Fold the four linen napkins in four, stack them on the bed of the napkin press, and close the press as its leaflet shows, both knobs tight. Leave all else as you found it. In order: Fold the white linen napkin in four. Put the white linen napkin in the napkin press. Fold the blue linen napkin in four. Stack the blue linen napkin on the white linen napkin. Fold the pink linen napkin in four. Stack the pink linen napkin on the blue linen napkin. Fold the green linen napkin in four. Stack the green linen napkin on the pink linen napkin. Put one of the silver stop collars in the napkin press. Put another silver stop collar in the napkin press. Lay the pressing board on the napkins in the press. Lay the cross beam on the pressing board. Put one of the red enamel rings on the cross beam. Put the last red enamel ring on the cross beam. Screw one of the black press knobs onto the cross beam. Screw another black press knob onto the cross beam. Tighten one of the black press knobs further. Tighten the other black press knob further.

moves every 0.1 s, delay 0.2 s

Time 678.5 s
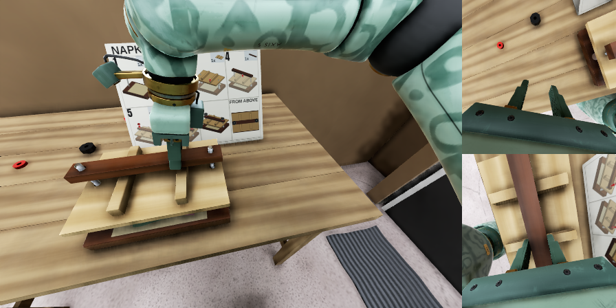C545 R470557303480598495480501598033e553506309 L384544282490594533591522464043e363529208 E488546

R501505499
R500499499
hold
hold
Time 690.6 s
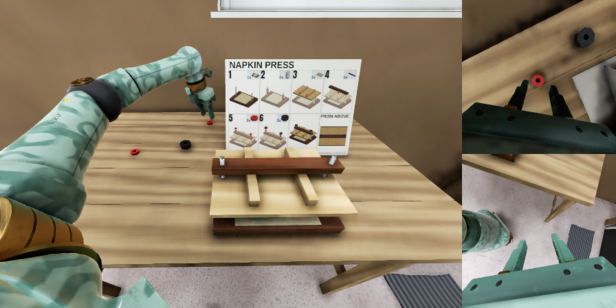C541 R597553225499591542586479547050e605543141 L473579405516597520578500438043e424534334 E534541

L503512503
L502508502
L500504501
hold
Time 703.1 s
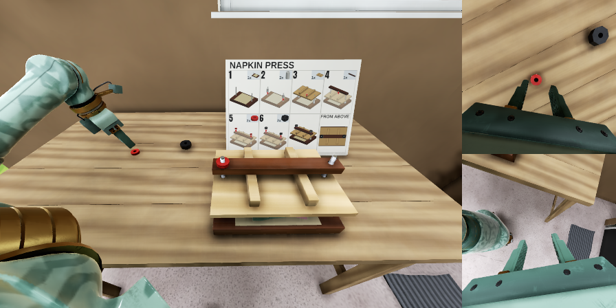C541 R597553225499591542586479547050e605543141 L413575353516597520578500438042e372553284 E534541

L500500500
L501503501
L501507501
L500511502
L500514503500499500497
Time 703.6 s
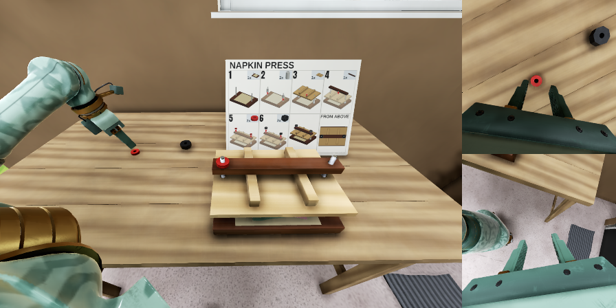C541 R597553225499591542586479547050e605543141 L413577354516597521578500438042e372554284 E534541

L500516504e502506501
L501516503e502508500
L501512502500500500500e501506499
L500508501
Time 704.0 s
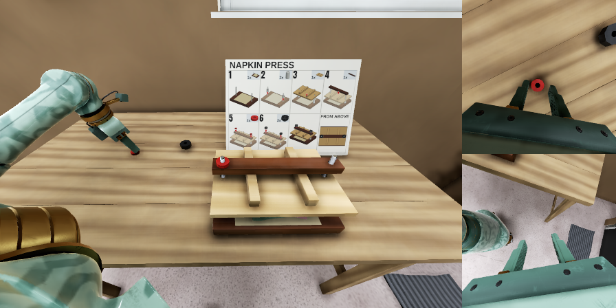C541 R597553225499591542586479547050e605542141 L413584355516597520579500438039e372556284 E534541

hold
L500501500
hold
hold
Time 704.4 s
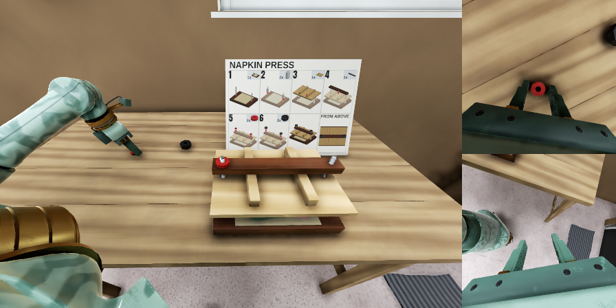C541 R597553225499591542586479547050e605542141 L413586356515597520579500438039e373557283 E534541

L500499500500500500460
hold
hold
hold
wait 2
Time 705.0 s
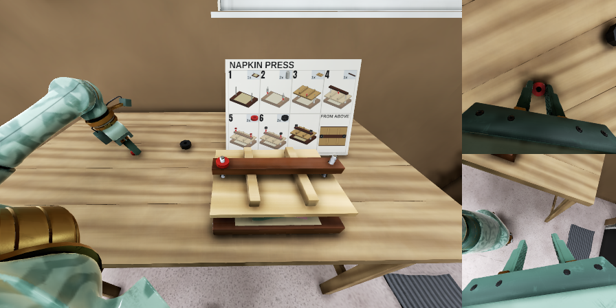C541 R597553225499591542586479547050e605542141 L413586356515597520579500438025e373557284 E534541

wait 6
L500497499
L500493499
L501488499
L503485498500501499500
L506482495500503499500
L510479494500505500500e501493507
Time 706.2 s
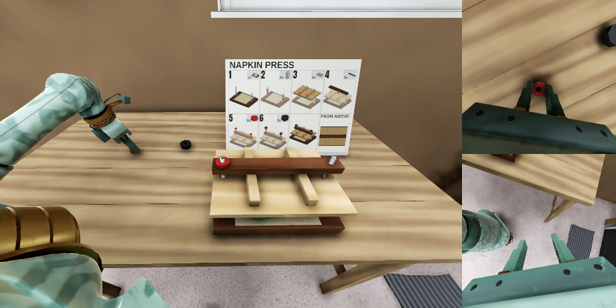C541 R597553225499591542586479547050e605542141 L413583355516597520579500438025e372555284 E534541

L517478492499506500500e502492510
L523477489499507500500e502489511
L527476487500507500500e503485513
L531476486500506500500e504486514
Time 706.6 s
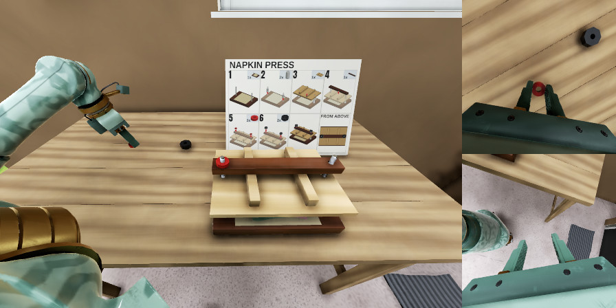C541 R597553225499591542586479547050e605542141 L420573352518597519574500432025e373551288 E534541

L534477485500507500500e506484518
L535478484500507500500e508484519
L536480484499507500500e510485521
L535482485499507499500
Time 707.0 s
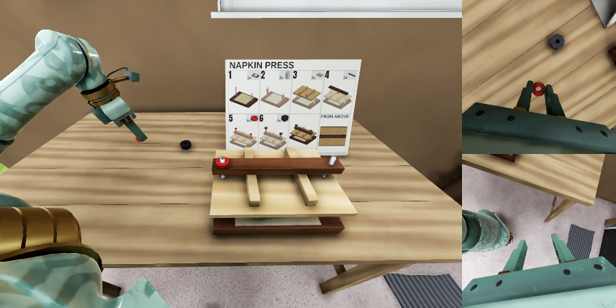C541 R597553225499591542586479547050e605542141 L434563346519597517566500425025e376544296 E534541

L533484486500506499500
L532487487500506499500
L532488487500507500500
L532488486500507500500
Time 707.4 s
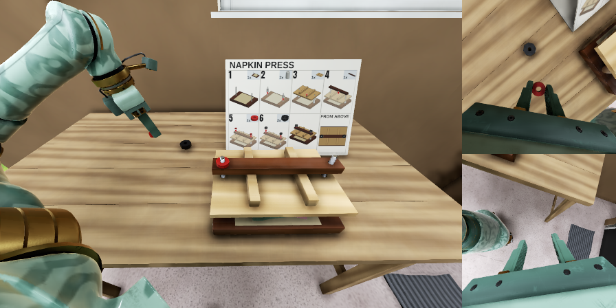C541 R597553225499591542586479547050e605542141 L450555340521597515558500419025e381537305 E534541

L533488486500507499500
L533488486500507499500
L533489487500507499500
L534490487500507500500
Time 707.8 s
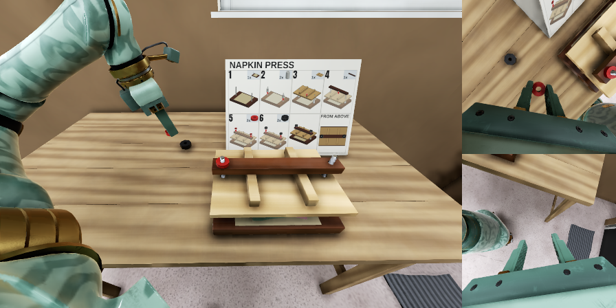C541 R597553225499591542586479547050e605542141 L464550334522597513549500413025e390529314 E534541

L535491487500507500500e527478516
L535493487500507499500
L535494488500507499500
L535495489500507499500
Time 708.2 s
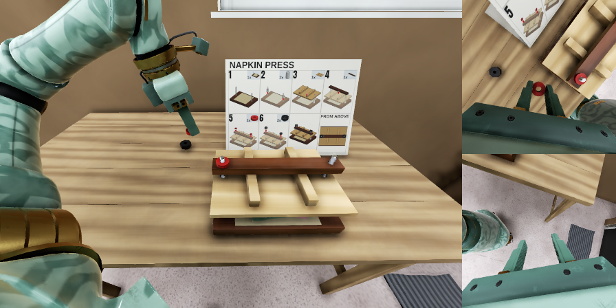C541 R597553225499591542586479547050e605542141 L480546328523597510540500408025e401520321 E534541

L535496489500507499500
L534498489500507499500
L535499491500507500500
L536499491500507500500
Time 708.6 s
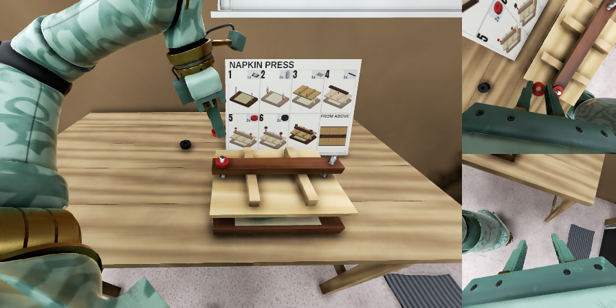C541 R597553225499591542586479547050e605542141 L496545323525597507529500404025e416514327 E534541

L535500491500506499500
L535500492500506499500
L536500492500507499500
L536500492500507499500
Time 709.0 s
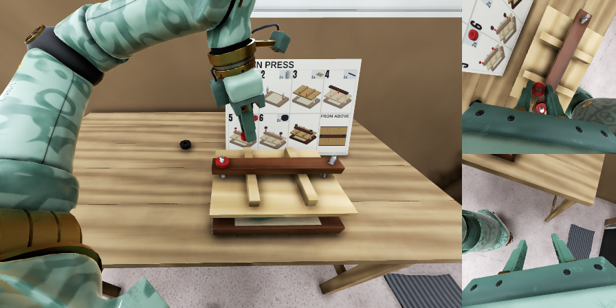C541 R597553225499591542586479547050e605542141 L512545319525597505520500402025e432511331 E534541

L536500493500507499500
L536501493501506499500
L537502493501506499500
L537503494500507499500
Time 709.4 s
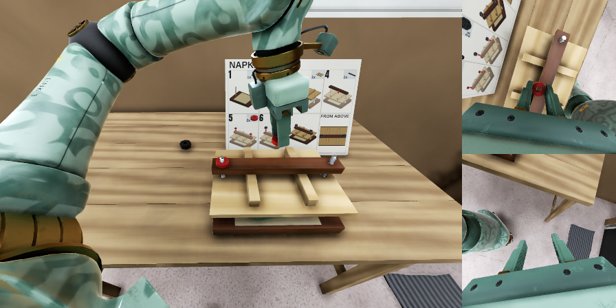C541 R597553225499591542586479547050e605542141 L528545315525597502509499400025e448510331 E534541

L537503495500507499500
L536504496500506499500
L529503497501505499500
L521502498501503499500
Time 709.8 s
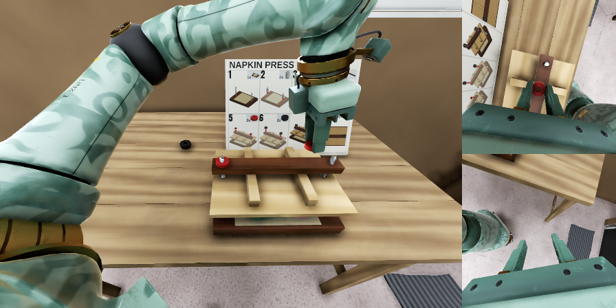C541 R597553225499591542586479547050e605542141 L545547312526597499499499400025e464512329 E534541

L510500499
L502500500500501500500
hold
hold
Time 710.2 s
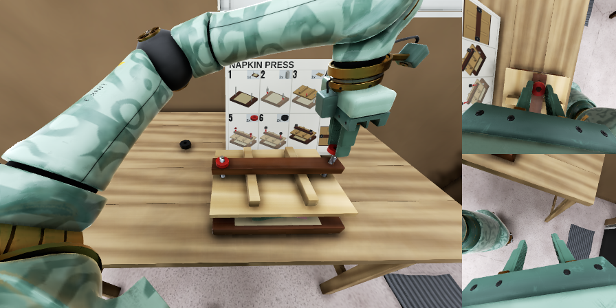C541 R597553225499591542586479547050e605542141 L553548311526597499495500400025e469513328 E534541

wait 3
L499499500
hold
hold
L500500499
L501501499
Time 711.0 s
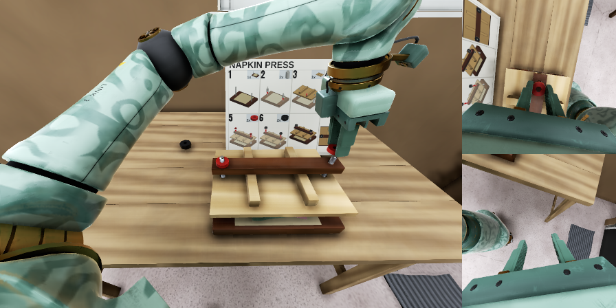C541 R597553225499591542586479547050e605542141 L552548312526597498494500400025e469513328 E534541

L501502498
L501502498
L502502498
hold
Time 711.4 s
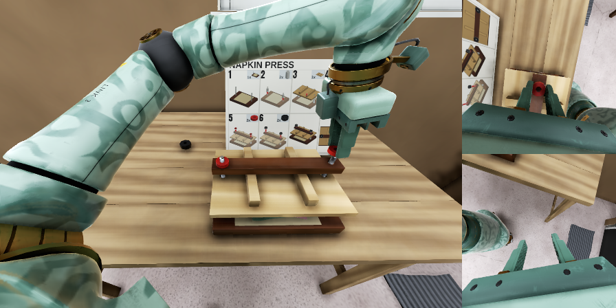C541 R597553225499591542586479547050e605542141 L553549311526597498494500400025e470513328 E534541

L500501499
L500500499
hold
hold
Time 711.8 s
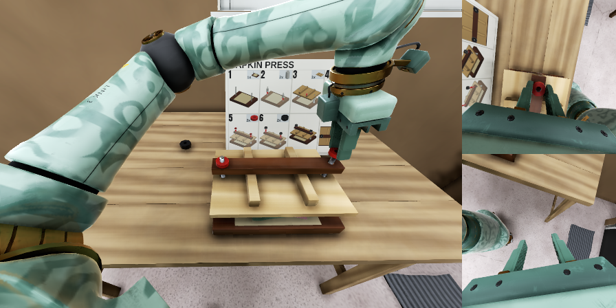C541 R597553225499591542586479547050e605542141 L554549311526597498494500400025e470513328 E534541

hold
L500500500
L501501500
L500503500
L500504499
L499504499
